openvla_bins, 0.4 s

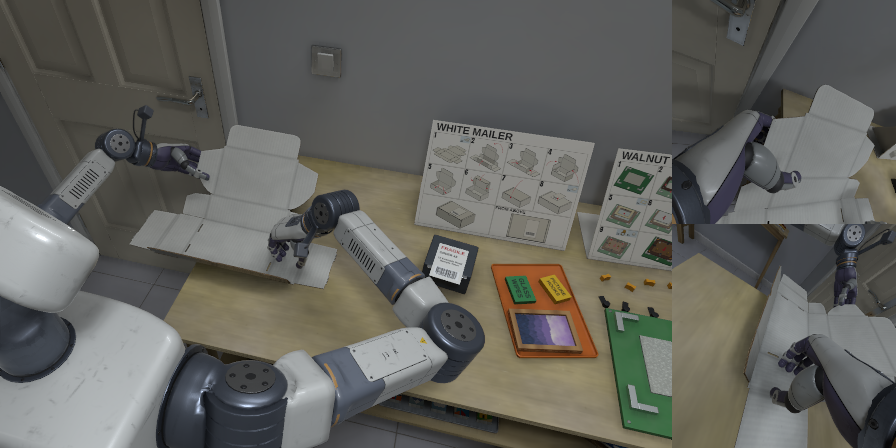R -104 79 1110, -2 68 73, -89 -35 30, 34, tips 15 22 124, 21 71 125, 4 71 125, -12 72 121, -27 75 109. L -316 -132 1234, 85 51 13, -10 41 -91, 56, tips 15 -11 124, 21 -82 126, 4 -83 125, -13 -83 122, -28 -85 109. Base. Camera 894, 2 -69 -72

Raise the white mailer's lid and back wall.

166 150 125 128 124 122 43 129 135 127 128 124 127 128 127 128 128 128 128 128 126 128 128 128 128 128 128 128 149 128 128 128 128 128 127 128 128 128 128 128 128 128 128 128 128 128 128
